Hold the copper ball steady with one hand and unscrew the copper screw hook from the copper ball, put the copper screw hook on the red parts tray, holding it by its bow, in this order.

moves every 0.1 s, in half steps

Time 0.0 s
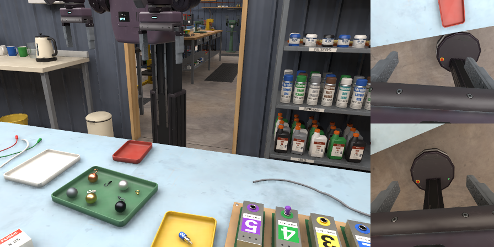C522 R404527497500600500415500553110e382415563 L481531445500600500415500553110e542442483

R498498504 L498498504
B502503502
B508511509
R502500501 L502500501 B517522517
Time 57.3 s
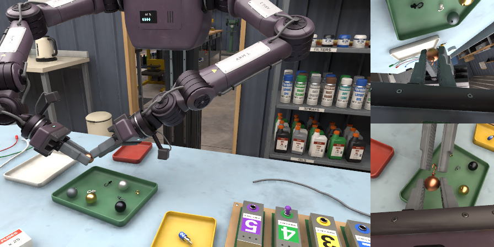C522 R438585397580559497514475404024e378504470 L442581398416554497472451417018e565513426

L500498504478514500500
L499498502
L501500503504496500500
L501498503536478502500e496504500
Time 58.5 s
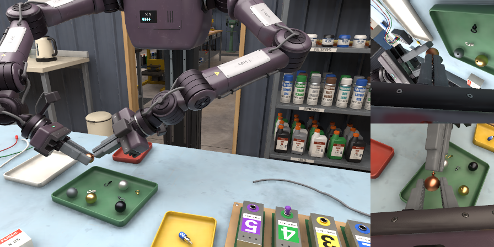C522 R438585397581559497514475404024e378504470 L443581398416554496544563436002e566522432

L501498503593440505500
L503498503594442504500
L503496503594442504500
L503498503592442503500
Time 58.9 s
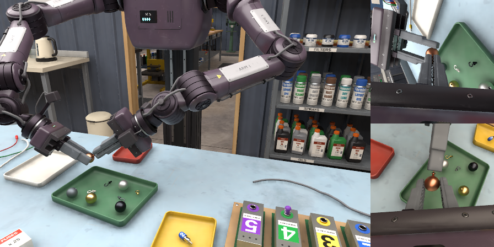C522 R438585397581559497514475404024e378504470 L443581398416554496553583515002e565528437

L501498503591442505500
L501498503594440504500
L503496503594440504500
L503496503591442505500
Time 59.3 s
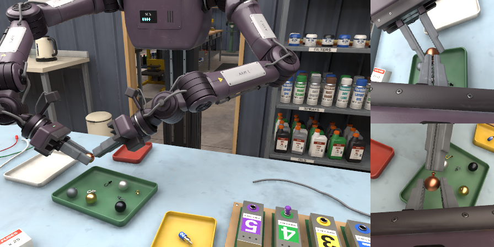C522 R438585397581559497514475404024e378504470 L443581398416555496527548583002e563534442

L504496502593442505500
L504496502594442504500e483520515
L504496502594442504500
L504496502594440504500
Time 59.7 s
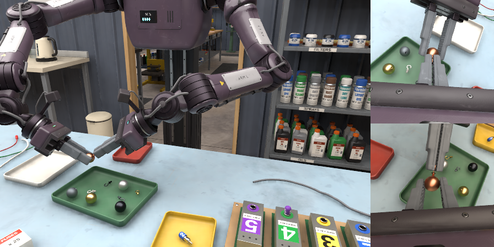C522 R438584397581559497514475404024e378504469 L443581398416554497484481597002e560540446

L504496502592440503500
L504496502591442505500
L504496502588444506500
L504496502558464502500
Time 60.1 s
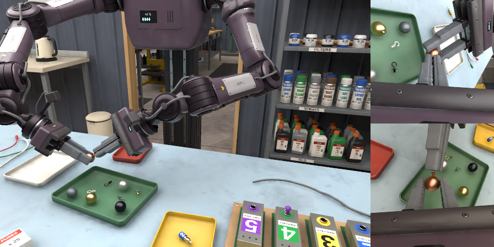C522 R438584397581559497514475404024e378504470 L443581398416554497451427547002e555545452

L504496502522488500500
hold
hold
L501498503500500500500
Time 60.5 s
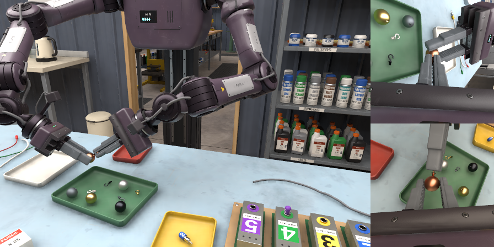C522 R438585397581559497514475404024e378504469 L443581398416554497449422537002e554546453

hold
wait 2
L504496502498502499516
hold
hold
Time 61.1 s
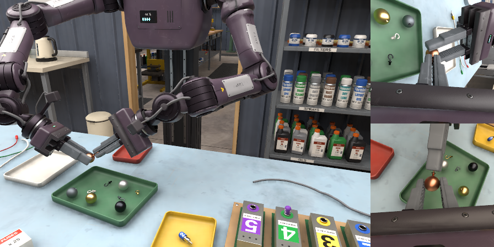C522 R438585397581559497514475404024e378504470 L443581398416554497448422536002e554546453

hold
hold
L499498502
hold
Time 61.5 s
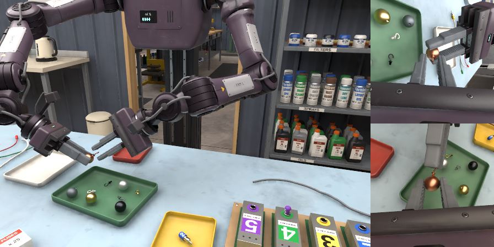C522 R438585397580559497514475404024e378504470 L443581398416554497448423537018e554546452

L499498502468520500500
L502498501427546498500
L504498502406558496500
L501498503400562496500
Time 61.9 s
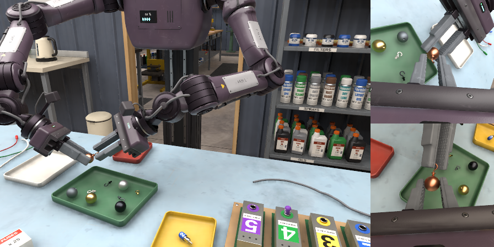C522 R438585397580559497514475404024e378504470 L443581398416554497469458585018e558542449

L498498504400564496500
L499498502400564496500
L501500503400562496500
L501500503400562496500
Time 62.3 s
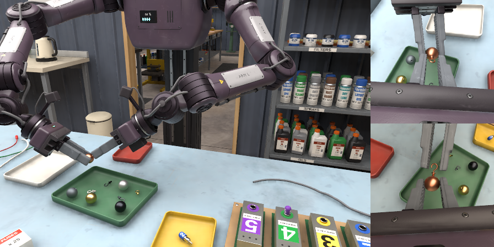C522 R438585397580559497514475404024e378504470 L443581398416554496516531594018e562536444

L499498502400564496500
L499498502400564496500
L499500502400562496500
L498498504402562497490
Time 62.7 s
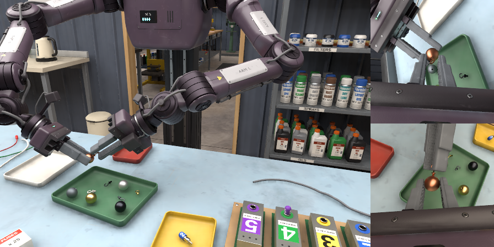C522 R438585397580559497514475404024e378504470 L442581398416554496550580532018e565530438

L501498503400562496500
L501500503402562497482
L501500503432544496500
L499498502470518499500
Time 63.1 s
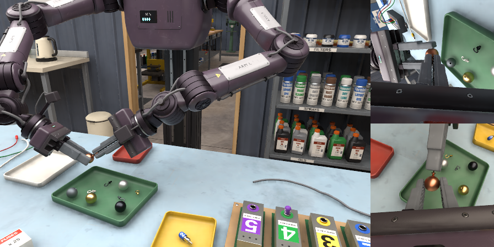C522 R438585397581559497514475404024e378504470 L443581398416554496552577463002e566525434

hold
L501498503502500501500
L501498503530482501500
L501498503568456502500
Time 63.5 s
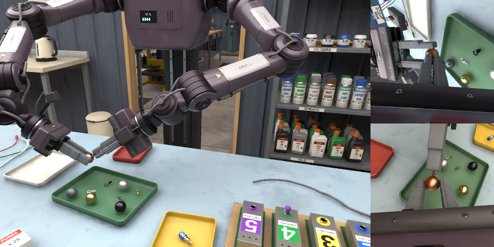C522 R438585397581559497514475404024e378504470 L443581398416554496554582481002e566525435

L501498503592440503500
L502498501598438503500
L502498501597438505500
L502498501595438504500
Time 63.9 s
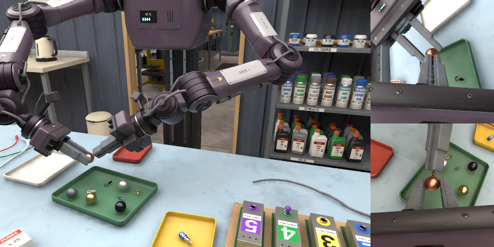C522 R438585397581559497514475404024e378504470 L443581398416554496540567563002e564531439

L504498502598438503500
L504498502598438503500
L504498502596438503500
L504498502596438503500e482522517
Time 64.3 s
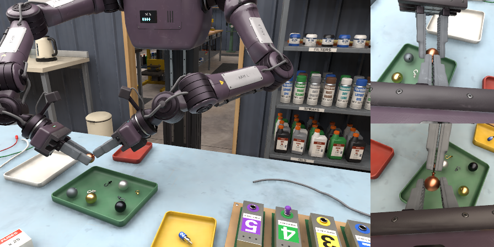C522 R438585397581559497514475404024e378504470 L443581398416554496497503600002e561538445

L504498502598438503500
L504496502598438503500
L503496503595438504500
L500498504595438504500
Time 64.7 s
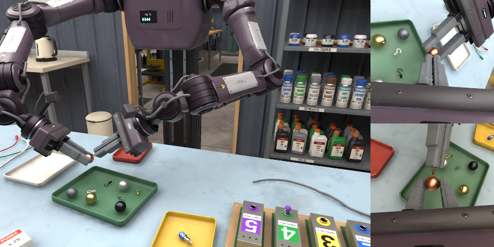C522 R438585397580559497514475404024e378504470 L443581398416554496456437565002e557543450

L501498503568458504500
L501498503528484501500
L501498503506496500500
hold
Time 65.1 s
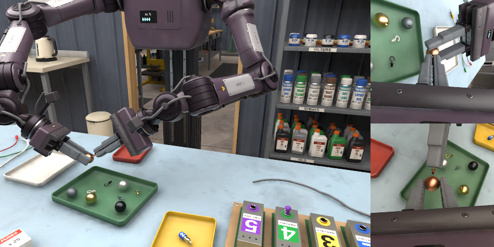C522 R438585397580559497514475404024e378504470 L443581398416554497450425542002e555545452

hold
hold
L506496502
L509494506496502498500
R501504503502502505500 L516492519487510495500
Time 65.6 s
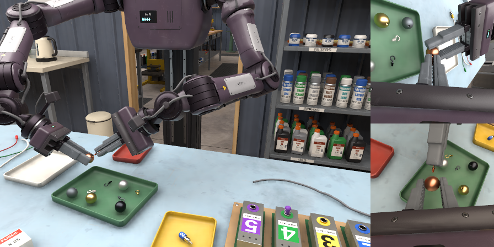C522 R438585397581559497514475404024e378504470 L444580398416554497450425544002e556545453

R503510503506504511500 L522492537478520491500
R505518504511508520500 L524494553468530489500
R505526504515514528500 L526500564460536486500
R505528504514516529500 L524508574455542484500
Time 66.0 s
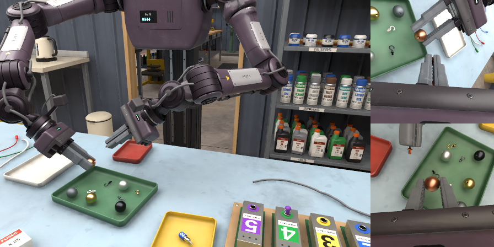C522 R438589397571570497511485402024e379503468 L449579408421561500456443569002e563543453

R504528506514516529500 L521516580453548483500
R500528504514516529500 L521524582454552481500
R501526503512514529500 L521530582456554482500
R501524503510512523500 L521532580457554484500
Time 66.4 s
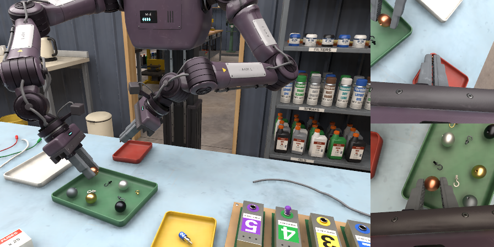C522 R439596398554584498501497400024e383503465 L454584426431572505483477596002e569540453

R503520503507510516500 L520534573460550486500
R500514504503506508500 L514528555471538491500
R500508504501502503510 L507516535483524493500
L504508517493512497500
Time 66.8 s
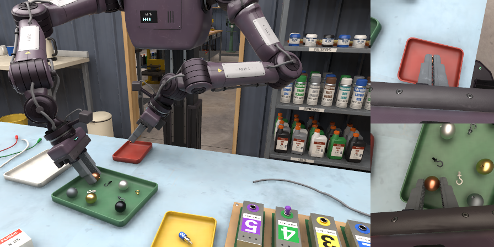C522 R439599398547588498496500400024e385504464 L457590438439579508511499599002e571538454

hold
hold
L501498503
hold
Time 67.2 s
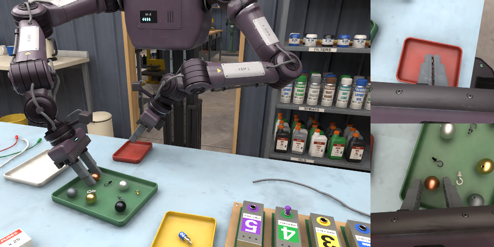C522 R439600398547588498496500400034e385504464 L457591438439579508513500599002e571538454

hold
hold
R495492502 L499502502
R490482503 L499508502
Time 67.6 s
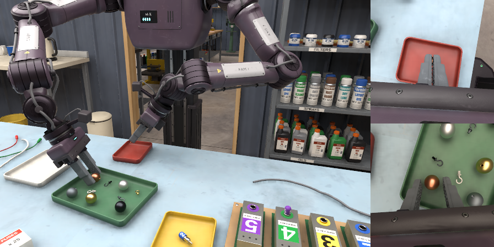C522 R438599398547588498496500400034e385504464 L457591438439579508513500599002e571538454

R483464506 L499516502
R475446514 L499522502
R468432521 L499526502
R467426528500498500500 L499526502
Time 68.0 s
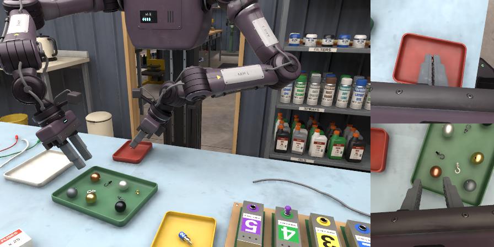C522 R432586401547588498496500400034e378498468 L457597438439579508513500599002e571539455

R466422531e459456531 L499520502
R468426537 L499514502
R476444531 L501508503
R485464520 L501502503500498500520
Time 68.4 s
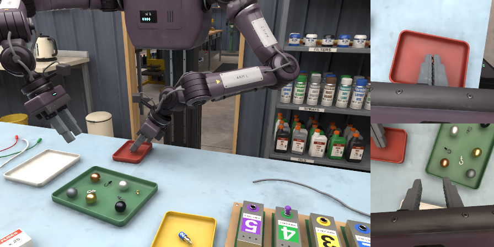C522 R426573407547588498497499400034e369490476 L457599438439579508513500599002e571540456

R494482509
R501494503
hold
hold
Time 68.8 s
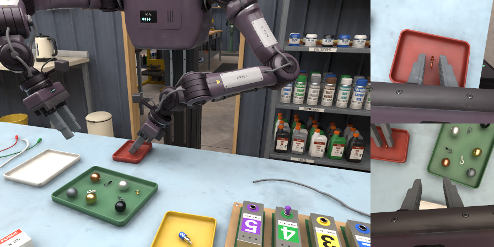C522 R426571408547588498497500400034e368489477 L457599438439579508512500599022e571540456

hold
L501500503
hold
hold
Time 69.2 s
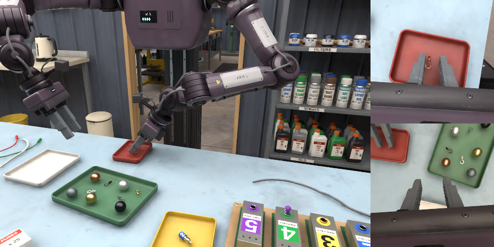C522 R426571408547588498497500400034e368489477 L457600438439579508512500599022e571540456

hold
hold
hold
R502498501
hold
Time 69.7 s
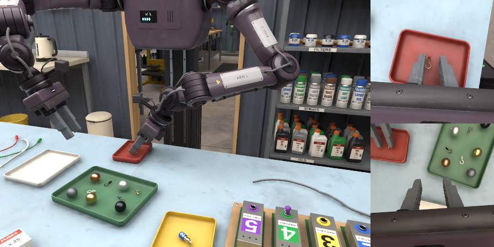C522 R426571408547588498497500400034e368489476 L457600438439579508512500599022e571540456

hold
hold
L502490501
L506476500
L518452499
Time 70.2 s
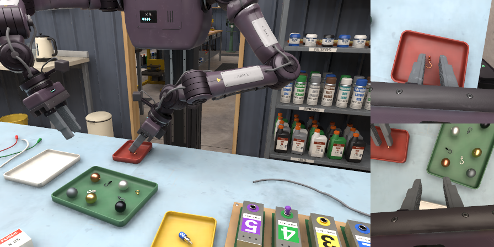C522 R426571407547588498497500400034e368489476 L457597438439579508512500599022e571539456

L530430499
L538416498
L538414498
L531428498
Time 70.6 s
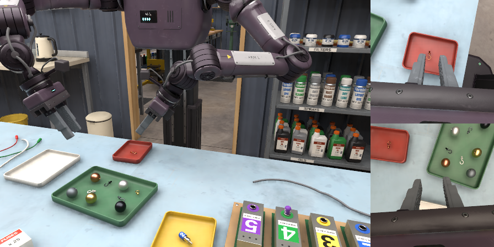C522 R426571407547588498497500400034e368489476 L465580437439579507512500599022e578532453

L522450498
L513474501
L504490502500502500500
hold
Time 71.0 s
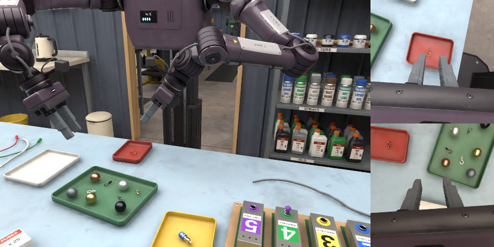C522 R426571407547588498497500400034e368489476 L468573437439579508513500599022e580529451

hold
hold
hold
hold
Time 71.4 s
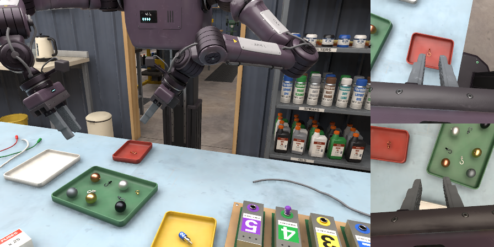C522 R426571407547588498497500400034e368489476 L468573437439579508513500599022e580529451

hold
hold
hold
hold
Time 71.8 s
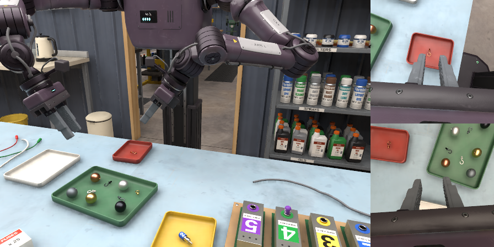C522 R426571407547588498497500400034e368489476 L468573437439579508513500599022e580529451

done
